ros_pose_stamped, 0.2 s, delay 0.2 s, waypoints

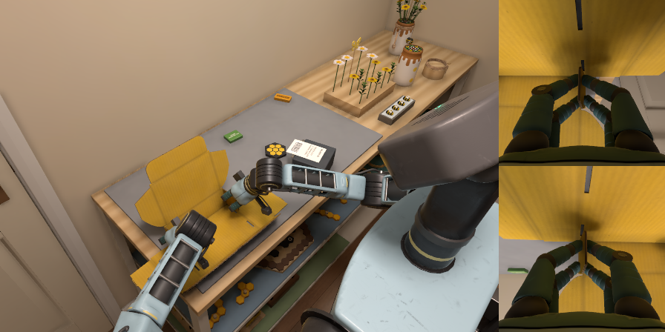R 560 -100 58, 57 7 -82, -7 100 3, 0, tips 19 -4 131, 19 8 131, -19 5 130, -19 -8 130. L 560 104 59, 58 -6 -81, 8 100 -2, 0, tips 18 5 129, 19 -7 130, -19 -4 130, -19 8 131. Base. Camera 40 360 846, 51 -52 -69, -72 -70 0
right_pose: {position: {x: 0.5596, y: -0.1001, z: 0.0577}, orientation: {x: -0.030, y: 0.953, z: 0.025, w: 0.302}}
right_gripper: {position: 0.0000}
right_thumb: {thumb_x: 0.0186, thumb_y: -0.0040, thumb_z: 0.1305}
right_index: {index_x: 0.0186, index_y: 0.0081, index_z: 0.1306}
right_middle: {middle_x: -0.0186, middle_y: 0.0046, middle_z: 0.1298}
right_ring: {ring_x: -0.0186, ring_y: -0.0077, ring_z: 0.1301}
left_pose: {position: {x: 0.5597, y: 0.1042, z: 0.0589}, orientation: {x: 0.033, y: 0.951, z: -0.023, w: 0.306}}
left_gripper: {position: 0.0000}
left_thumb: {thumb_x: 0.0182, thumb_y: 0.0052, thumb_z: 0.1287}
left_index: {index_x: 0.0186, index_y: -0.0069, index_z: 0.1302}
left_middle: {middle_x: -0.0186, middle_y: -0.0043, middle_z: 0.1298}
left_ring: {ring_x: -0.0186, ring_y: 0.0081, ring_z: 0.1312}
base: {forward: 0.0000, left: 0.0000, turn_left: 0.000}

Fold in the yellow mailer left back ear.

right_pose: {position: {x: 0.5574, y: -0.1139, z: 0.0618}, orientation: {x: -0.164, y: 0.935, z: 0.116, w: 0.292}}
right_gripper: {position: 0.0081}
right_thumb: {thumb_x: 0.0190, thumb_y: -0.0131, thumb_z: 0.1309}
right_index: {index_x: 0.0186, index_y: 0.0160, index_z: 0.1309}
right_middle: {middle_x: -0.0186, middle_y: 0.0130, middle_z: 0.1304}
right_ring: {ring_x: -0.0186, ring_y: -0.0160, ring_z: 0.1308}
left_pose: {position: {x: 0.5566, y: 0.1183, z: 0.0621}, orientation: {x: 0.167, y: 0.936, z: -0.116, w: 0.288}}
left_gripper: {position: 0.0080}
left_thumb: {thumb_x: 0.0186, thumb_y: 0.0138, thumb_z: 0.1292}
left_index: {index_x: 0.0186, index_y: -0.0150, index_z: 0.1305}
left_middle: {middle_x: -0.0186, middle_y: -0.0139, middle_z: 0.1301}
left_ring: {ring_x: -0.0186, ring_y: 0.0171, ring_z: 0.1311}
base: {forward: 0.0004, left: -0.0001, turn_left: 0.000}
